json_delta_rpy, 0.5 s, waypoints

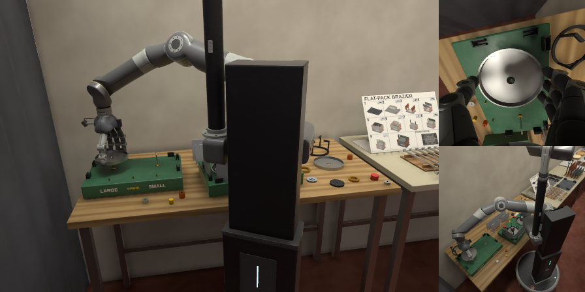R 116 722 137, 0 0 -100, 96 28 -1, 134, tips 0 -81 176, 30 69 178, 0 76 178, -30 70 178. Base. Camera -921 -193 656, 87 35 -36, 36 -93 -3

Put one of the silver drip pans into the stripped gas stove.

{"arm": {"position": {"x": 0.0, "y": 0.3, "z": -31.7}, "rotation": {"roll": 0.3, "pitch": 0.1, "yaw": 0.0}, "grip": 0.78, "thumb": {"thumb_x": 0.0, "thumb_y": 17.5, "thumb_z": 2.8}, "index": {"index_x": 0.0, "index_y": -11.1, "index_z": 1.0}, "middle": {"middle_x": 0.0, "middle_y": -8.2, "middle_z": 1.2}, "ring": {"ring_x": 0.0, "ring_y": -10.6, "ring_z": 1.1}}}
